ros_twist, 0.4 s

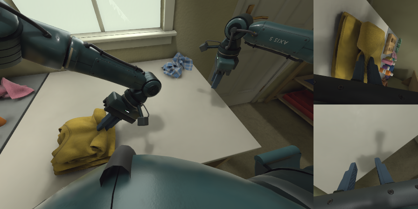R 452 -360 902, -1 0 -100, 87 -50 0, 40. L 346 105 882, -21 81 -55, 0 56 83, 8. Base. Head -14 49. Camera 105 -19 1228, 64 -16 -75, -24 -97 0

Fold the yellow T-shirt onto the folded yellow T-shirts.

right_twist: {linear: {x: 0.000, y: 0.000, z: 0.000}, angular: {x: 0.00, y: 0.00, z: 0.00}}
right_gripper: {position: 0.040}
left_twist: {linear: {x: 0.000, y: -0.027, z: -0.020}, angular: {x: 0.13, y: -0.01, z: 0.00}}
left_gripper: {position: 0.004}
cmd_vel: {linear: {x: 0.000, y: 0.000}, angular: {z: 0.000}}
head: {pan: 0.00, tilt: 0.00}
